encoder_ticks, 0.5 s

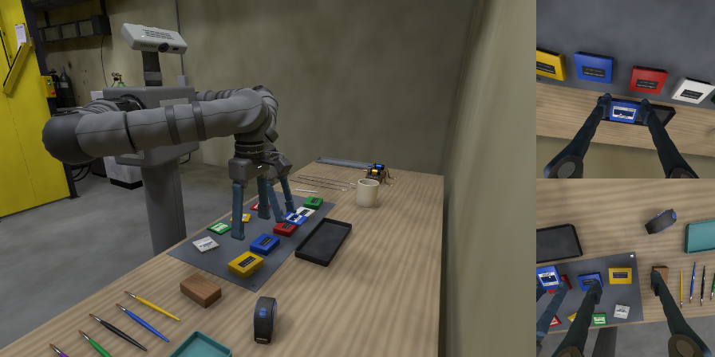R joints 90 60 -83 93 -130 119 6, 547 -389 157, 0 0 -100, -23 -97 0, 96. L joints 98 -10 -108 70 -117 79 -133, 578 -178 87, 33 -7 -94, 23 97 0, 55. Camera 758 -945 471, -28 90 -33, 96 29 0
3072,2729,1100,3101,570,3399,2114,96,3161,1933,818,2842,716,2949,535,55

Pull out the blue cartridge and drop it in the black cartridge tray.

3074,2729,1098,3100,568,3402,2112,96,3085,1897,808,2566,776,2896,316,46
